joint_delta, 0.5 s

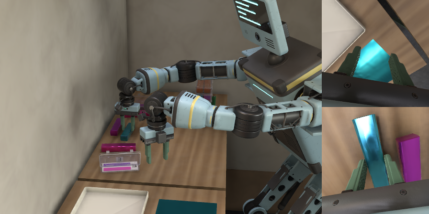R joints 109 39 -85 53 -96 85 -49, 644 -396 34, 0 0 -100, 89 -45 0, 34. L joints 122 17 -86 53 89 -96 -44, 657 166 158, -1 1 -100, -99 -17 1, 55. Torso joints 385. Base. Camera 1060 1621 950, -26 -89 -37, -96 28 0

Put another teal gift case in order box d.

R524527506530504531535497 L500500500501500500501500
